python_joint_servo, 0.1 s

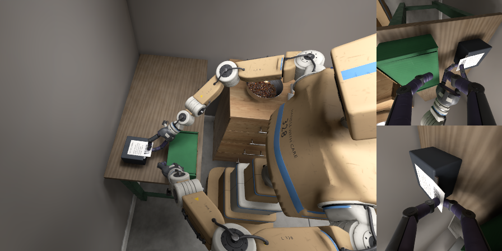R joints 69 14 -112 57 1 -11 -64, 619 -63 932, 68 48 -55, -64 2 -77, 0, tips 0 -6 145, 0 8 145. L joints 96 13 -125 80 -21 6 -20, 511 28 995, 27 -53 -81, 95 2 30, 24, tips 0 21 146, 0 -20 146. Torso joints 617. Base. Camera 430 305 1856, 2 -49 -87, -100 -9 3
right.servo_j([1.201, 0.240, -1.963, 0.992, 0.011, -0.196, -1.118])
right.gripper.move(0.000)
right.move_thumb(0.000, -0.006, 0.145)
right.move_index(0.000, 0.008, 0.145)
left.servo_j([1.672, 0.226, -2.189, 1.392, -0.361, 0.096, -0.351])
left.gripper.move(0.024)
left.move_thumb(0.000, 0.021, 0.146)
left.move_index(0.000, -0.020, 0.146)
torso.move(0.617)
base.move(0.000, 0.000, 0.000)

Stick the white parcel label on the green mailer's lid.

right.servo_j([1.200, 0.239, -1.964, 0.992, 0.008, -0.196, -1.117])
right.move_thumb(0.000, 0.015, 0.133)
right.move_index(0.000, -0.022, 0.127)
left.move_index(0.000, -0.021, 0.147)
